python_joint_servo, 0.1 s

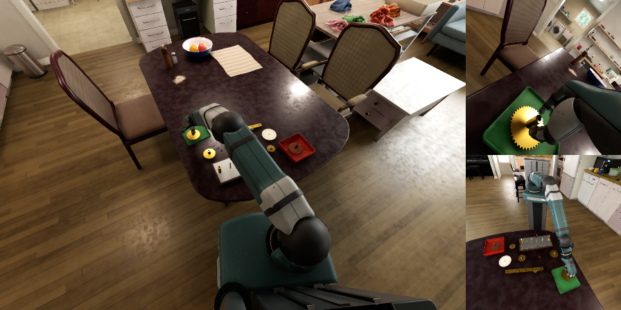R joints -27 74 57 10 0, 720 353 55, 2 1 -100, 89 45 3, 16, tips 16 25 124, 15 68 126, 6 43 74. Torso joints 675. Base. Camera 10 168 863, 54 -4 -84, -8 -100 0
arm.servo_j([-0.470, 1.299, 0.987, 0.183, 0.002])
arm.gripper.move(0.016)
arm.move_thumb(0.016, 0.025, 0.124)
arm.move_index(0.015, 0.068, 0.126)
arm.move_middle(0.006, 0.043, 0.074)
torso.move(0.675)
base.move(0.000, 0.000, 0.000)

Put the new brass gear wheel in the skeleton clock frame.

arm.gripper.move(0.008)
arm.move_thumb(0.016, 0.030, 0.124)
arm.move_index(0.015, 0.062, 0.126)
arm.move_middle(0.006, 0.043, 0.075)
